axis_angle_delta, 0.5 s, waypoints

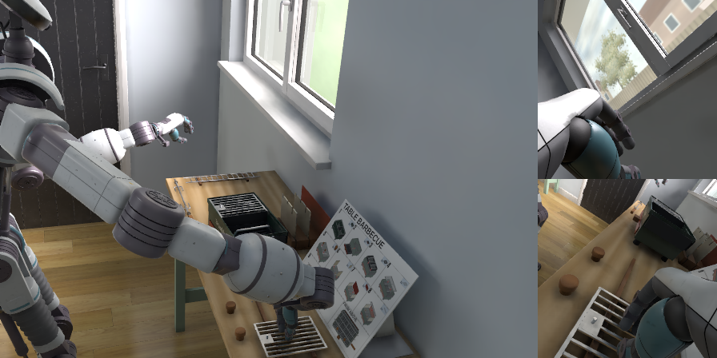R 622 -557 36, -1 -1 -100, 14 99 -1, 15, tips 20 43 153, 29 77 154, 6 82 155. L 649 550 183, 60 41 -69, -56 -40 -73, 24, tips 22 -36 153, 30 -80 155, 6 -81 155. Base. Camera 42 -1601 1053, 38 82 -43, 92 -39 7

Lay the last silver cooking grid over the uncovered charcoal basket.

right position: 1.5 13.1 9.7; rotation: 0.19 0.02 0.98 1.8; gripper: 0.1; thumb: 0.4 2.5 -0.9; index: 0.0 -1.2 -0.4; middle: 0.0 -0.9 -0.3
left position: 0.0 0.0 0.1; rotation: -0.28 -0.96 0.07 0.1; thumb: 0.0 0.0 0.0; index: 0.0 -0.1 0.0
base: 0.0 0.0 0.0
